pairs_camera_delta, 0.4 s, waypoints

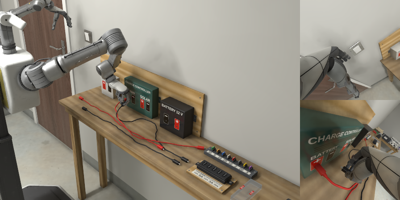R -159 15 1985, 2 87 50, 87 23 -43, 9, tips 17 38 134, 25 63 136, 7 63 134, -11 46 60. L -585 -486 2223, -1 89 45, -73 30 -62, 104, tips 9 10 133, 25 -112 135, 6 -113 135, -11 -113 131. Base. Camera 1859, 1 -89 -45

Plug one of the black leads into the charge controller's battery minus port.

R: position x=+2 y=+1 z=-1 rotation rx=-0.1 ry=+0.9 rz=+0.5 grip=-9 thumb thumb_x=+1 thumb_y=+26 thumb_z=-10 index index_x=-2 index_y=-15 index_z=-6 middle middle_x=-1 middle_y=-10 middle_z=-4 ring ring_x=+0 ring_y=-1 ring_z=+1 | L: position x=+0 y=+0 z=+0 | base forward=+0 left=+0 turn_left=+0.0
